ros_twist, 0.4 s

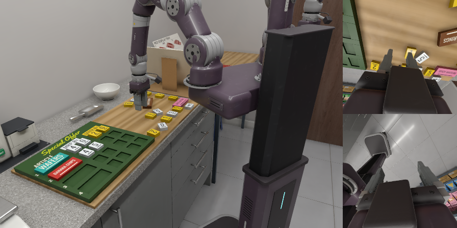R 96 -431 1223, 0 0 -100, 0 -100 0, 94. L 396 271 998, -1 1 -100, 52 -85 -1, 40. Base. Camera -610 729 1493, 76 -47 -44, -53 -85 -2

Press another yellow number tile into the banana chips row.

right_twist: {linear: {x: 0.000, y: -0.001, z: 0.000}, angular: {x: 0.00, y: 0.00, z: 0.00}}
right_gripper: {position: 0.094}
left_twist: {linear: {x: 0.127, y: -0.253, z: -0.001}, angular: {x: 0.00, y: 0.00, z: 0.00}}
left_gripper: {position: 0.040}
cmd_vel: {linear: {x: 0.000, y: 0.000}, angular: {z: 0.000}}
